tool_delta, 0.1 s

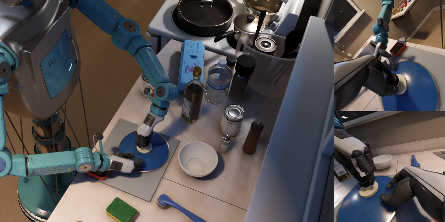R -32 1410 919, 42 62 66, 85 -1 -53, 10, tips 18 29 124, 16 64 124, 6 44 73. L 0 1371 976, 0 100 0, 56 0 83, 21, tips 13 -22 125, 17 -72 126, 7 -44 72. Camera 1448, 5 77 63, 100 -6 0

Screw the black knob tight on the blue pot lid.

R495498504501499501504t497497501i499503501m500500500 L499500501500500500484t492488498i507510498m500500500
